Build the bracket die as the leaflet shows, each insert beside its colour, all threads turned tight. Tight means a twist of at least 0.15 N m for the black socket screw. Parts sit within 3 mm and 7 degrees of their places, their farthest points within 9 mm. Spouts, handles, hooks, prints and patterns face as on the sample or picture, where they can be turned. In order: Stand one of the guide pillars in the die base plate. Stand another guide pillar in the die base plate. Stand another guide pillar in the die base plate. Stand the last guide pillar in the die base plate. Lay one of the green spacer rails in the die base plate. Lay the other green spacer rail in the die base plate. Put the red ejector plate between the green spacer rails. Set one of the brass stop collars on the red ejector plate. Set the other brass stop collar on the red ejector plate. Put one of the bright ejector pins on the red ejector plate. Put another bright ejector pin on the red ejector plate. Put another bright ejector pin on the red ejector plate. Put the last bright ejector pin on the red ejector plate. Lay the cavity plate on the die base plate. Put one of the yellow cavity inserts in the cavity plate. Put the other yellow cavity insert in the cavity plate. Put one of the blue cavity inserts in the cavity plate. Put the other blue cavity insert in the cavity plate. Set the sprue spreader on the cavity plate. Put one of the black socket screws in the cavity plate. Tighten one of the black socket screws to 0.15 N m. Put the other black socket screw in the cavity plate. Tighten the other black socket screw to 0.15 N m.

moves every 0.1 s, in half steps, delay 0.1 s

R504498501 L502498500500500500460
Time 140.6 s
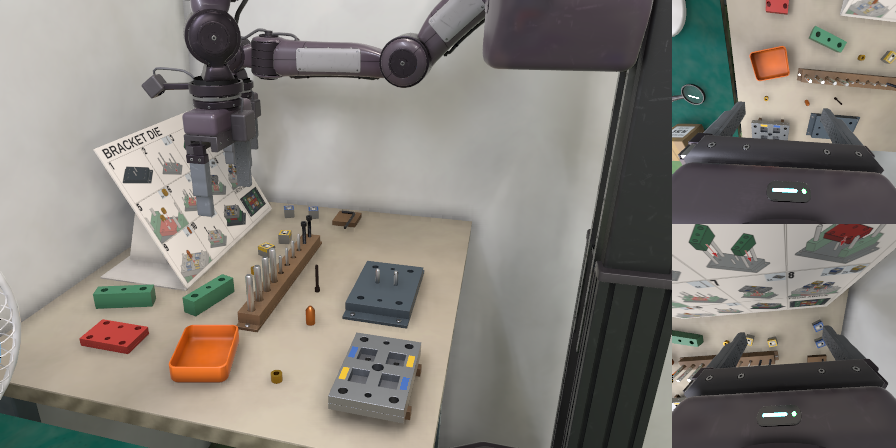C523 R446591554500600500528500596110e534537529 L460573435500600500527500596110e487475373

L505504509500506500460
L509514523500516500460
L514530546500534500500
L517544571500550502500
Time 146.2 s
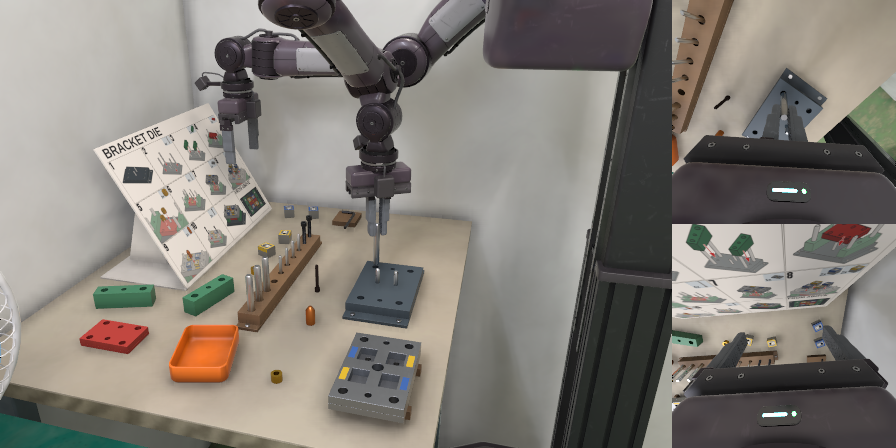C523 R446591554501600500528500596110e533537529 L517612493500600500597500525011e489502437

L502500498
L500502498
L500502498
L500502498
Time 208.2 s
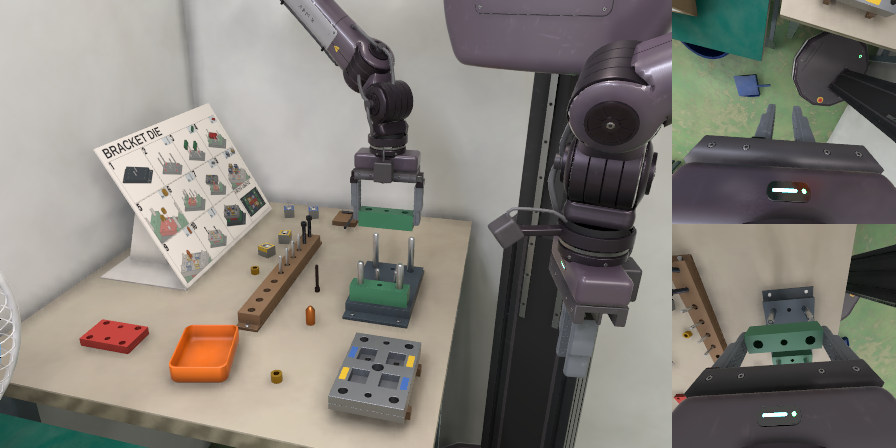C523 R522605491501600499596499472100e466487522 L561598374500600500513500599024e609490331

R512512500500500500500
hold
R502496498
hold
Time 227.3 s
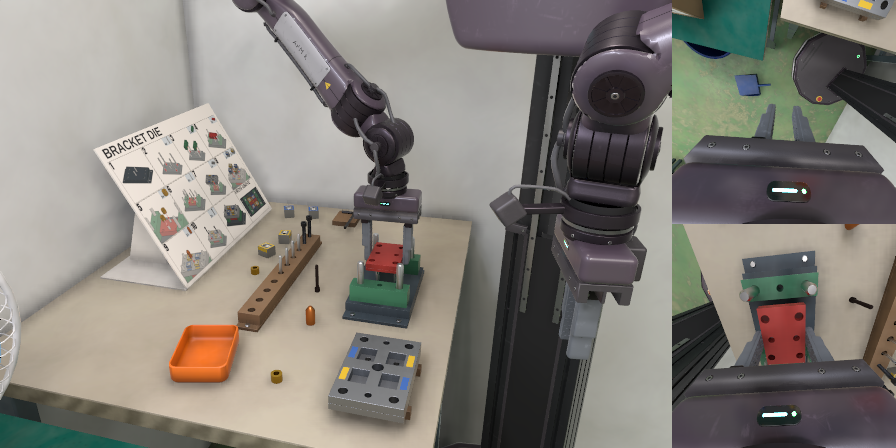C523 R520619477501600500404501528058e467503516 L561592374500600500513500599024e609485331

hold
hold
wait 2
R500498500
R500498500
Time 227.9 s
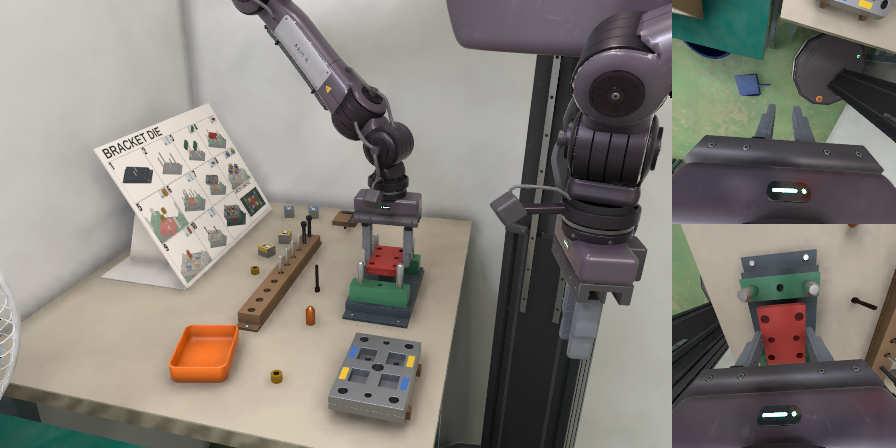C523 R520620477501600500404501528058e467503516 L561592374500600500513500599024e609485331

hold
hold
R502500498500500502500
R502504498
R504506501
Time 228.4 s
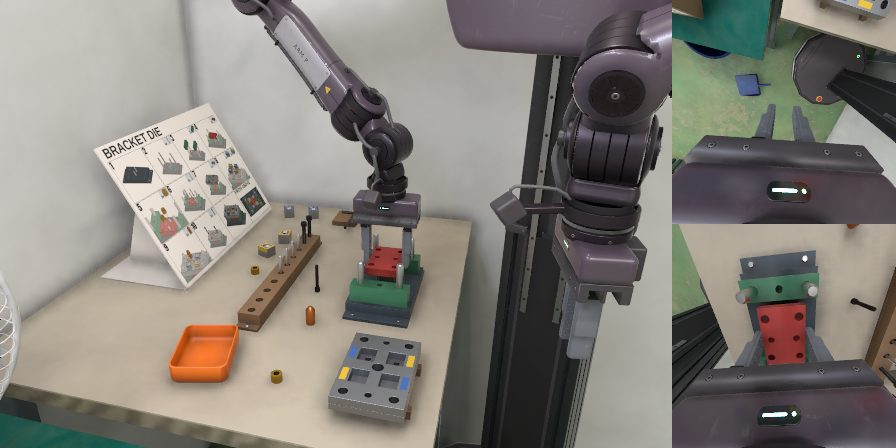C523 R519620477500600500404500528058e467504516 L561592374500600500513500599024e609485331

R504504501
R502504500
R502508500
R502512500
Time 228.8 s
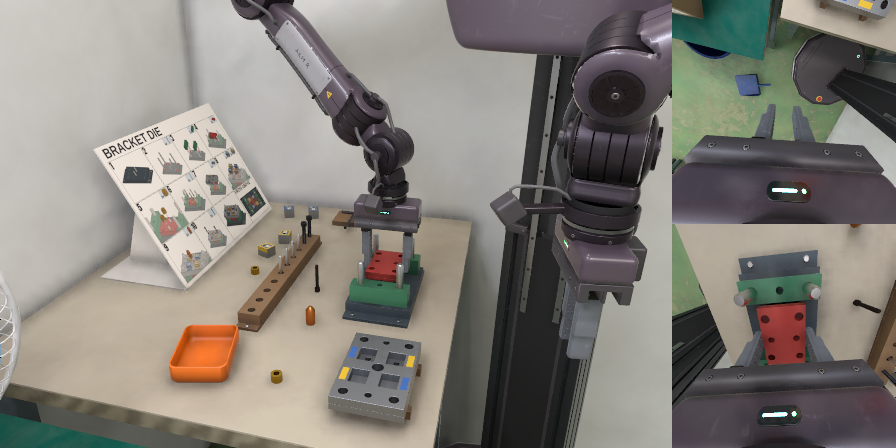C523 R520622477500600500404500528058e467506516 L561592374500600500513500599024e609485331

R502516500
R502520502
R502518502
R502514500
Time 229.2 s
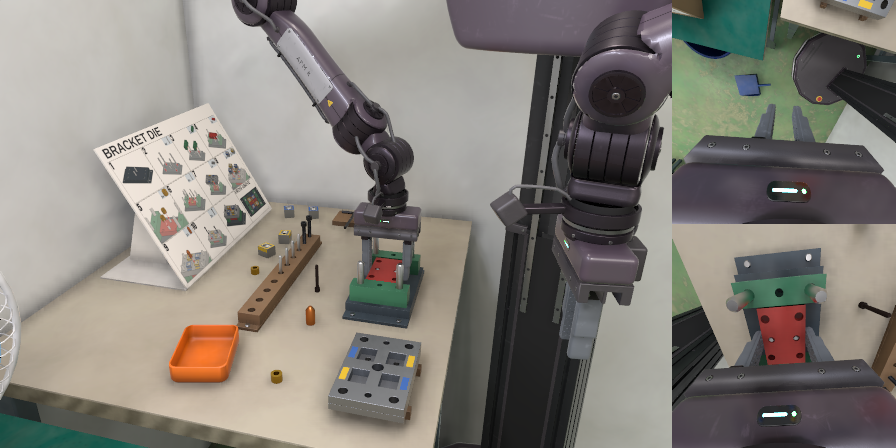C523 R520627477500600500404500528058e468509515 L561592374500600500513500599024e609485331

R502512502
hold
hold
R502498500
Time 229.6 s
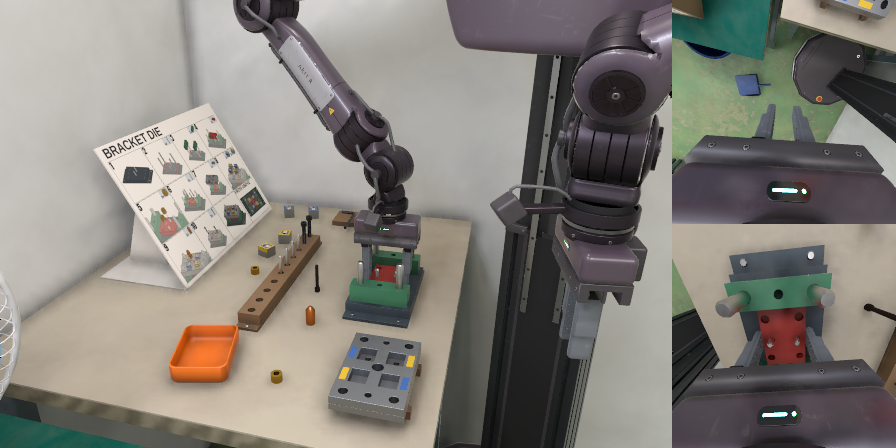C523 R520630477500600500404500528058e469511514 L561592374500600500513500599024e609485331

hold
R502500500500500500512
hold
R502498500
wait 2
R502496502
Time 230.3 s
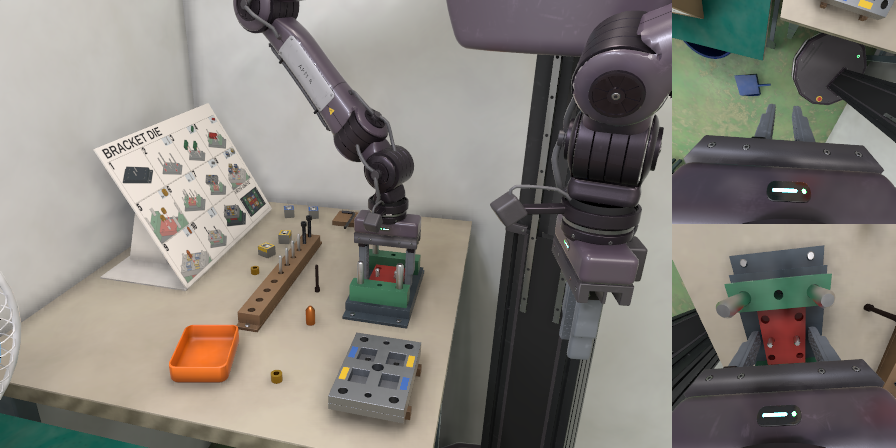C523 R520630477500600500404500528070e469511514 L561592374500600500513500599024e609485331

R502486502
R504472502
R498452504
R489428505
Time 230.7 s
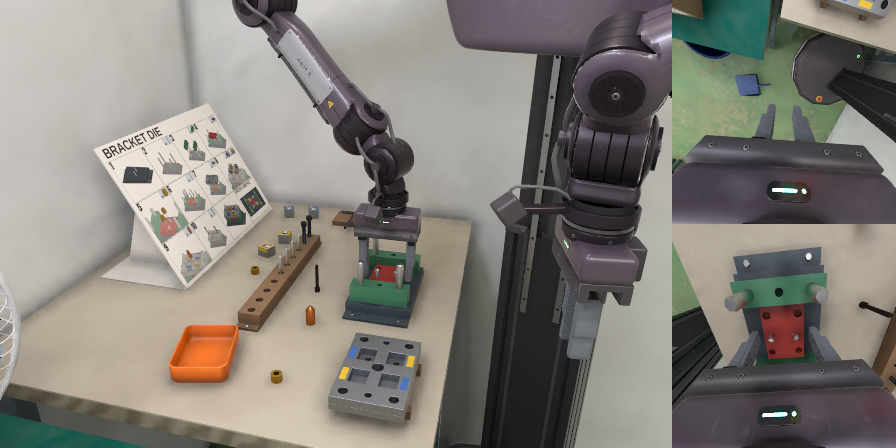C523 R520625477500600500404500528070e468509515 L561592374500600500513500599024e609485331

R466428512500500500467
R439454522
R418482530
R405498534
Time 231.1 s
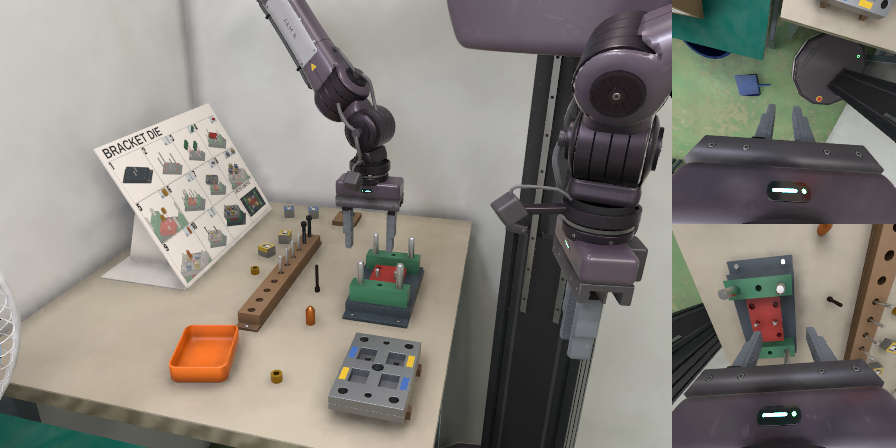C523 R510613480500600500404500528056e465493519 L561592374500600500513500599024e609485331

R400506538500498500500
R401508536
R403508536
R403508536
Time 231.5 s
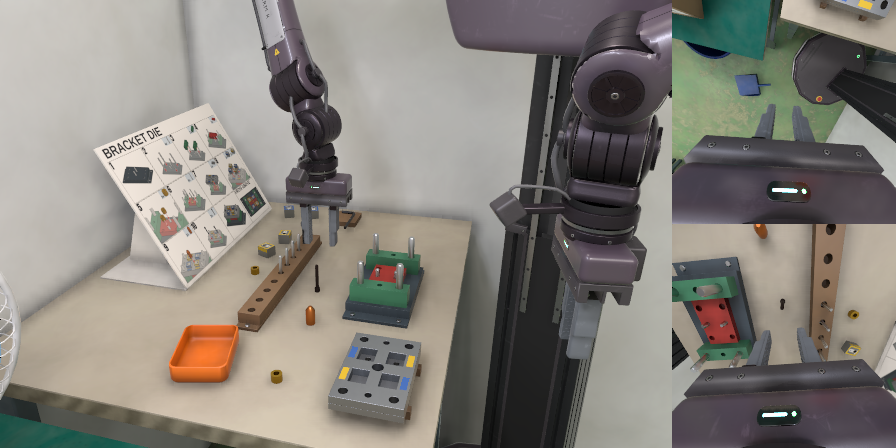C523 R487614488500600500404500527037e465480521 L561592374500600500513500599024e609485331

R403508536
R403508536
R411520531
R430538525
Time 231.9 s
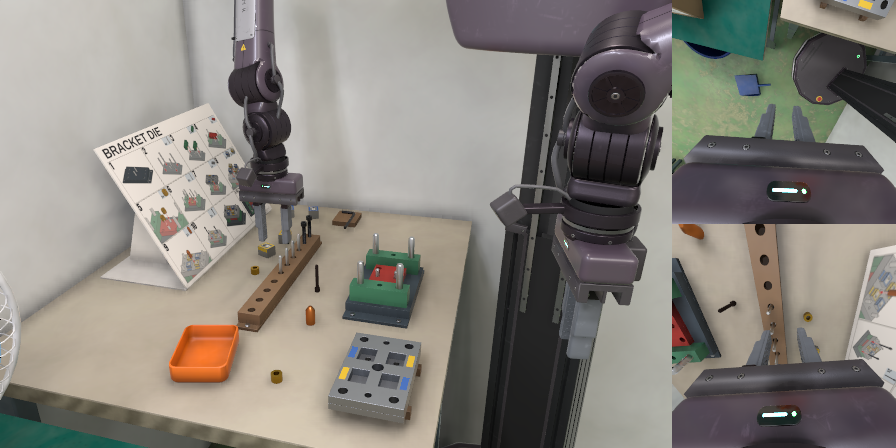C523 R465617496500600500404500527037e466475522 L561592374500600500513500599024e609485331

R456546514
R481542508
R496530503
hold
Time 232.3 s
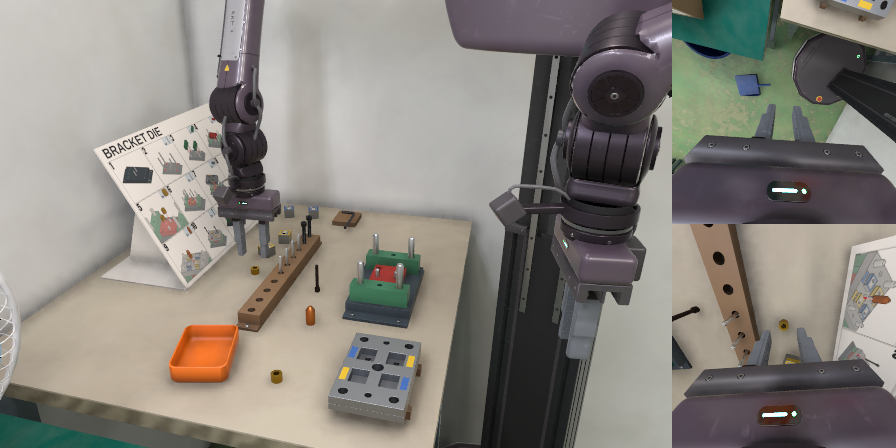C523 R456626499501600500404501527037e464483520 L561592374500600500513500599024e609485331

hold
hold
hold
R502512498
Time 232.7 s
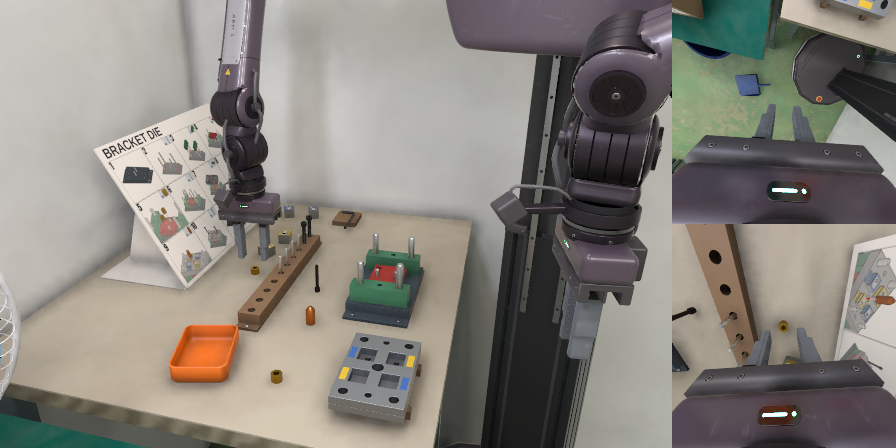C523 R456627499500600500404500527037e464485520 L561592374500600500513500599024e609485331

R502526496
R504530497
R504526501500500502463
R504518502
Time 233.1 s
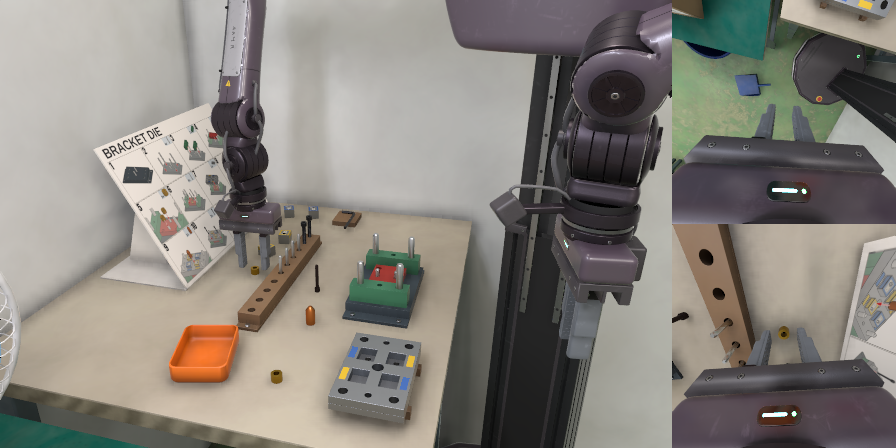C523 R456632498500600500404500527037e464490519 L561592374500600500513500599024e609485331

R504508501
hold
hold
hold
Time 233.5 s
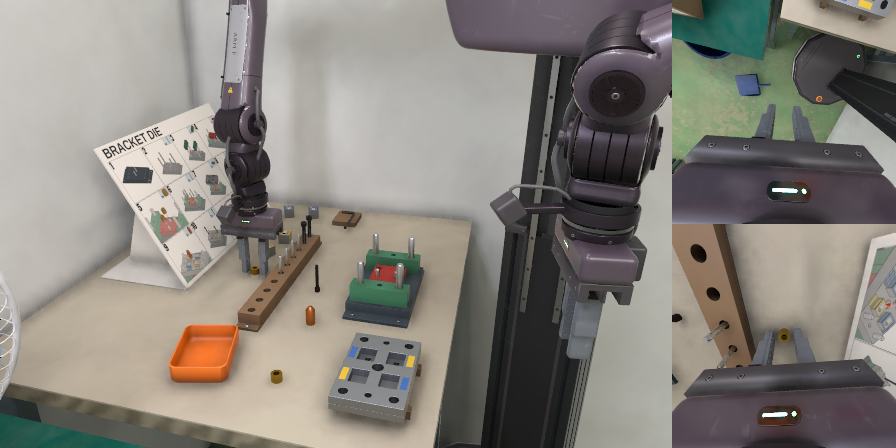C523 R456634498500600500404500527020e464492518 L561592374500600500513500599024e609485331

hold
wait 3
R502484500
R502466500
R506442499
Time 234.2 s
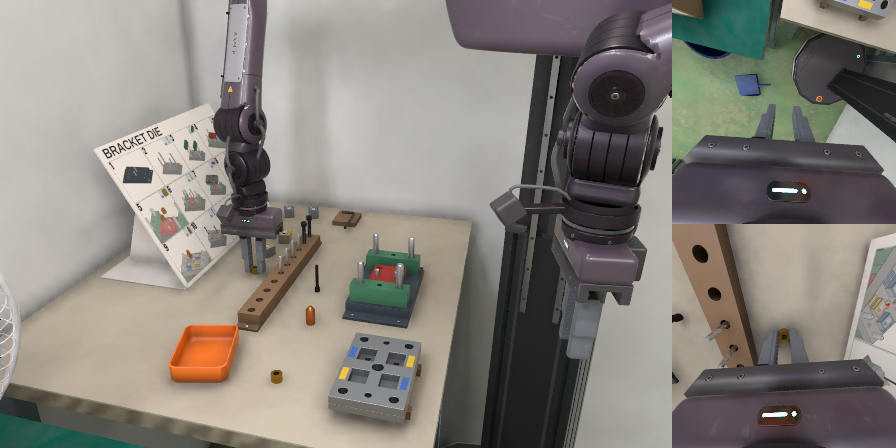C523 R456633498500600500404500527016e464491518 L561592374500600500513500599024e609485331

R515426494
R538432489
R561450482
R580474476
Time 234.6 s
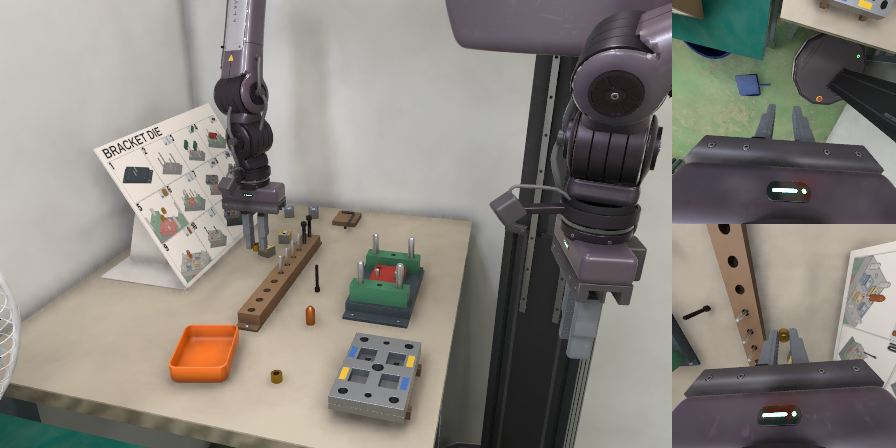C523 R460620497499600500404499527016e465478521 L561592374500600500513500599024e609485331

R590490471
R595498468
R593498468
R593498468
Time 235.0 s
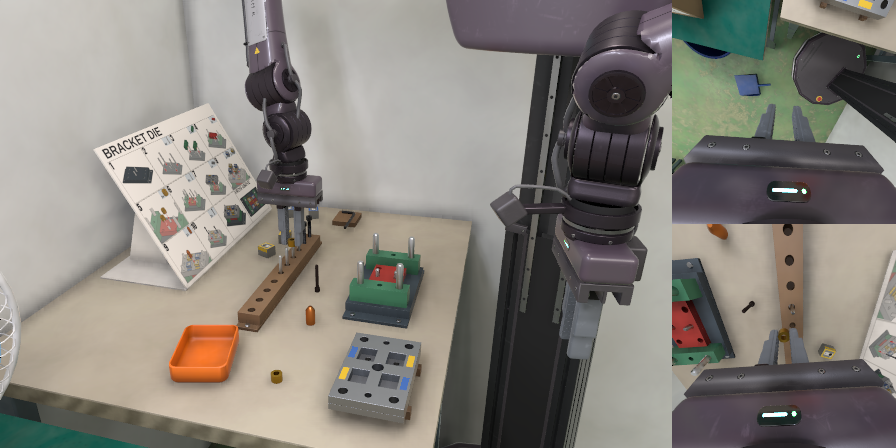C523 R479616491499600500404499527016e465478521 L561592374500600500513500599024e609485331

R595498470
R595496468
R593498470
R588504471e500560484
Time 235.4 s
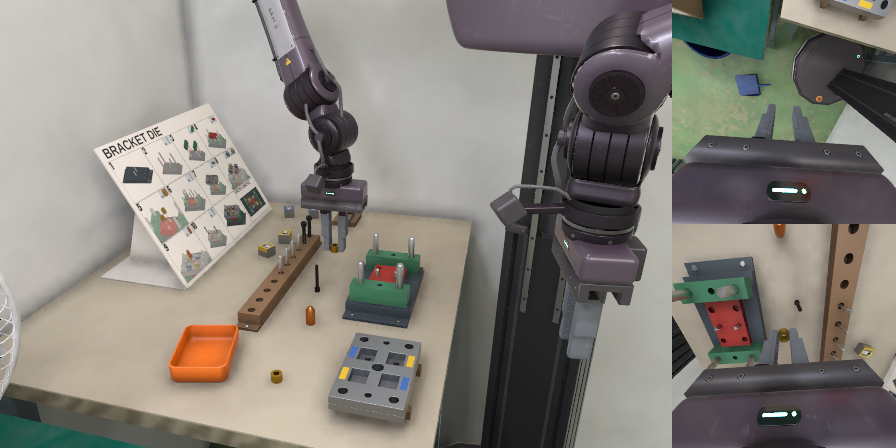C523 R499616483499600500404499527016e465486520 L561592374500600500513500599024e609485331

R576512476e503562480
R549520482500500500500
R527524495
R508514499
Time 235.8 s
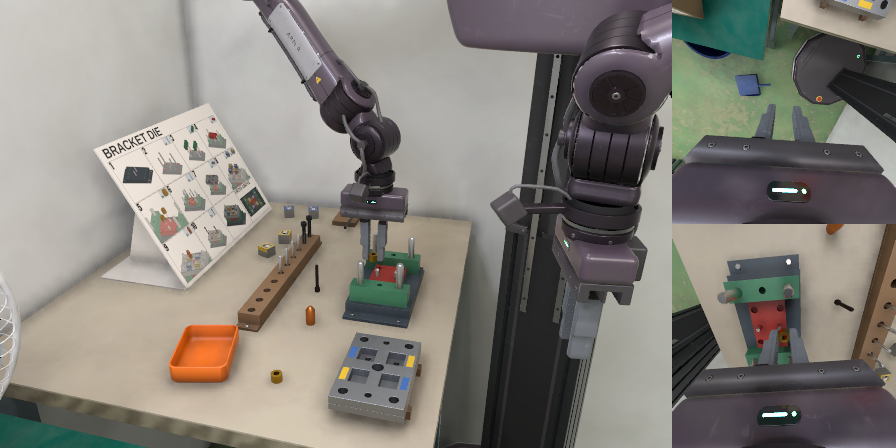C523 R515619478499600500404499527016e466499517 L561592374500600500513500599024e609484331

R504504501
R502500500
hold
hold
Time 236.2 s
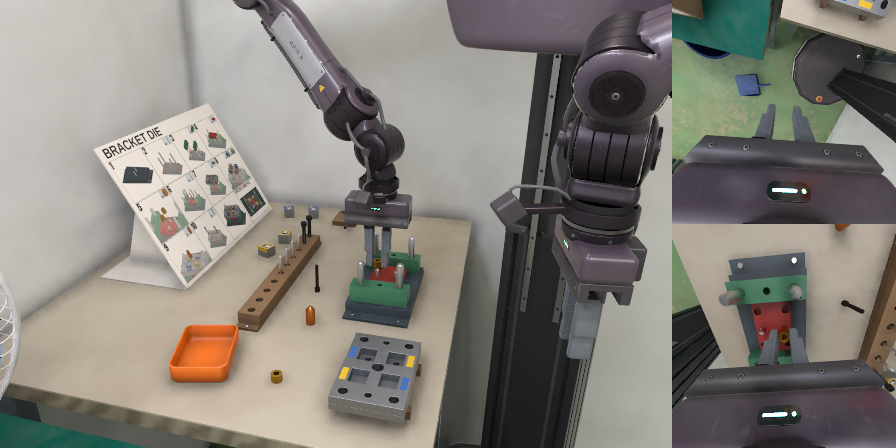C523 R516621478500600500404500527016e466501516 L561592374500600500513500599024e609484331

R502500500
R504502502
R504506502
R502508500
R502508500
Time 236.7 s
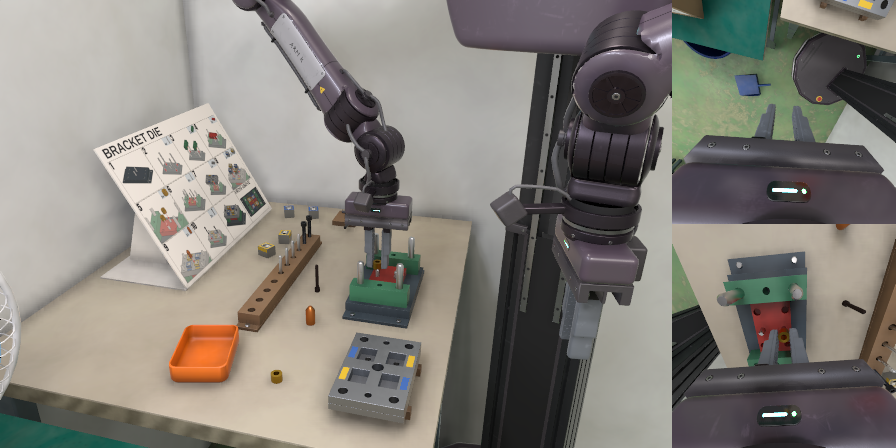C523 R516622478500600500404500527016e466502516 L561592374500600500513500599024e609484331

R502508500
R502512502
R502514500
R502512500
